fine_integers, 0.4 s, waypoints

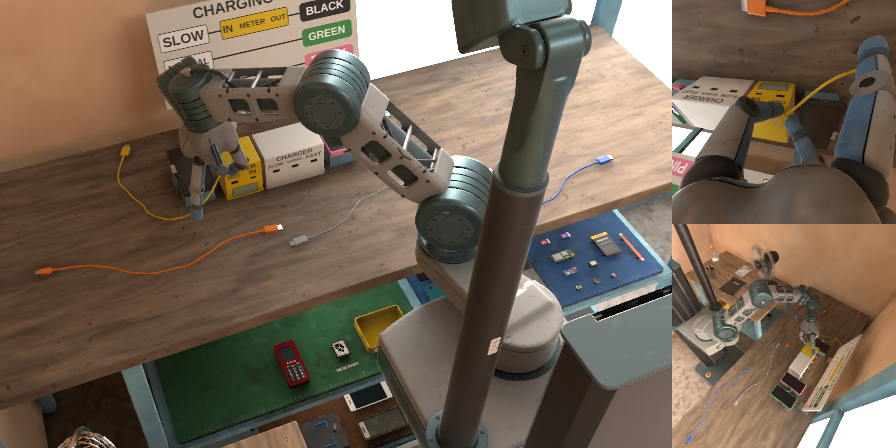R 598 308 95, 21 -22 -95, 72 70 0, 8, tips 0 -14 158, 113 0 147, 0 14 157, -113 0 147. Base. Camera -489 534 1123, 62 -26 -74, -38 -92 0
59831,30817,9475,11093,26271,-1714,833,0,-1351,15800,11297,0,14693,0,1382,15712,-11260,0,14704,0,0,0

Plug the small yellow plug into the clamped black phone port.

59357,31201,9664,10752,26408,-1675,0,0,-1021,15679,11200,0,14790,0,773,15506,-11213,0,14765,4,0,-1
